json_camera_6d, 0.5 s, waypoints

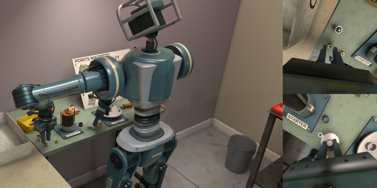R -256 157 1896, -41 79 45, 9 -45 89, 21. L -477 229 1701, -11 88 46, 52 -35 78, 22. Base. Camera 1891, 11 -88 -46
{"right": {"position": [-0.256, 0.157, 1.896], "rotation": [-0.906, -0.407, -0.118, 0.089, -0.454, 0.886], "gripper": 0.021}, "left": {"position": [-0.477, 0.229, 1.701], "rotation": [-0.847, -0.326, 0.420, 0.520, -0.346, 0.781], "gripper": 0.022}, "base": [0.000, 0.000, 0.000]}

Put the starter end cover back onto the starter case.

{"right": {"position": [-0.254, 0.145, 1.890], "rotation": [-0.906, -0.405, -0.118, 0.087, -0.454, 0.887], "gripper": 0.000}, "left": {"position": [-0.477, 0.229, 1.701], "rotation": [-0.847, -0.326, 0.420, 0.520, -0.346, 0.781], "gripper": 0.022}, "base": [0.000, 0.000, 0.000]}
